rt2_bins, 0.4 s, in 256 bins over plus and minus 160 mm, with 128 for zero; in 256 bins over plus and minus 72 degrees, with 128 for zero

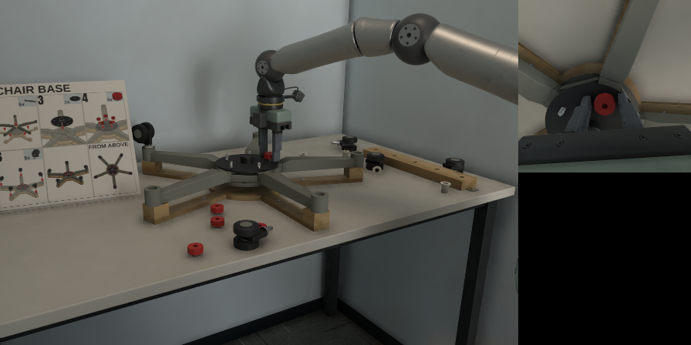R 752 -65 85, 0 0 -100, -96 29 0, 39. Camera 75 974 427, 54 -79 -30, -82 -57 1

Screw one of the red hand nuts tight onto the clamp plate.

0 128 128 128 128 128 183 165
